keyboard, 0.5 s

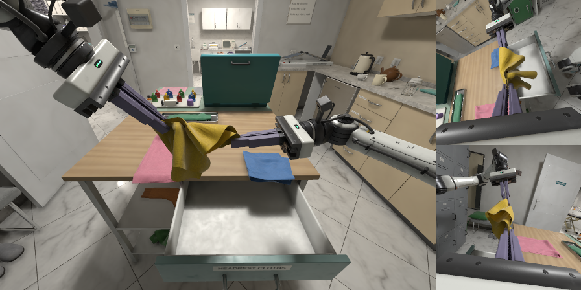R 45 227 352, -99 13 0, -1 -6 100, 3. L -123 167 326, 53 79 31, 1 36 -93, 5. Base. Head 0 34. Camera 1259, 0 56 83, 100 0 0

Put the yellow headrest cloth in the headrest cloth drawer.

R> d3 r37 s5 i3 e2 l18 x3 L> d1 f16 w2 k4 e4 l11 x5
